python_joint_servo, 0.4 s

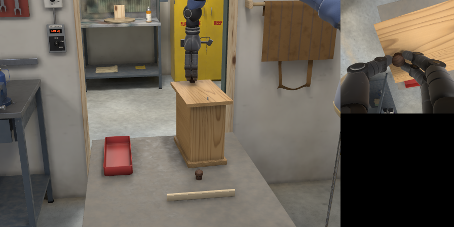R joints 127 46 -128 110 -72 20 62, 720 -332 306, 0 2 -100, 6 100 2, 19, tips 0 -22 176, 15 20 178, -15 19 178. Torso joints 794. Base. Camera 668 1509 797, 8 -94 -34, -100 -8 -1
arm.servo_j([2.221, 0.810, -2.230, 1.928, -1.259, 0.354, 1.089])
arm.gripper.move(0.019)
arm.move_thumb(0.000, -0.022, 0.176)
arm.move_index(0.015, 0.020, 0.178)
arm.move_middle(-0.015, 0.019, 0.178)
torso.move(0.794)
base.move(0.000, 0.000, 0.000)

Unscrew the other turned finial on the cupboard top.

arm.servo_j([2.247, 0.796, -2.271, 1.930, -1.226, 0.368, 0.336])
arm.gripper.move(0.004)
arm.move_thumb(0.000, -0.014, 0.173)
arm.move_index(0.015, 0.012, 0.175)
arm.move_middle(-0.015, 0.012, 0.176)
